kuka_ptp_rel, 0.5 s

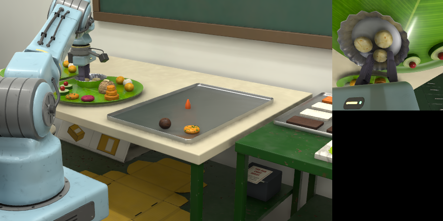R joints -33 67 21 43 -46 86 -92, 602 452 26, 0 0 -100, -91 -42 0, 31. Torso joints 403. Camera -417 -755 435, 73 60 -32, 63 -77 0

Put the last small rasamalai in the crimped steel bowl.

PTP_REL {A1 -0.10, A2 0.12, A3 -0.05, A4 -0.18, A5 -0.04, A6 0.13, A7 -0.04}
GRIP(36.8)
